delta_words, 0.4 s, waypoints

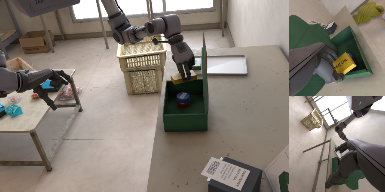R -363 498 837, 54 83 11, 28 -31 91, 96, tips 15 -13 123, 26 104 125, 5 106 125, -11 40 66, -27 37 60. L 90 596 1042, 14 99 3, -22 0 98, 45, tips 15 -15 124, 23 -75 125, 5 -75 125, -12 -42 56, -28 -40 51. Base. Camera 1512, -7 54 84, 99 13 0

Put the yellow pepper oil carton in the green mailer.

R right 0 tipaway 0t500501501i500501500m500499500r500500500l500500500 L left 16 up 1 near 150 cw 20 close 15t501487498i499506499m500507498r500500500l500500500 B500500500
